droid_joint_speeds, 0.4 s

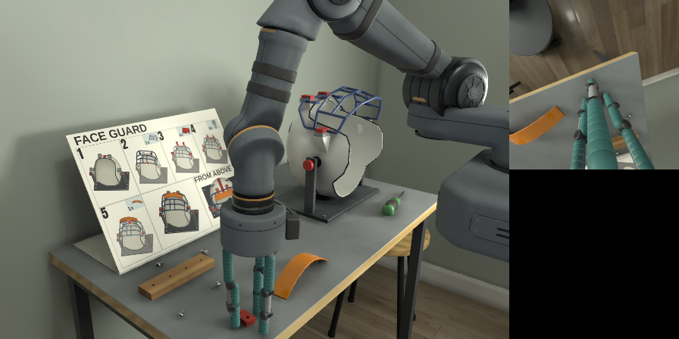R joints 1 -64 52 111 -6 19 -142, 375 311 19, 1 0 -100, -37 93 0, 40. Torso joints 718. Camera -15 760 472, 62 -72 -31, -76 -65 0

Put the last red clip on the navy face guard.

[0.00, 0.00, 0.00, 0.00, 0.00, 0.00, 0.00, 0.84, 0.000]
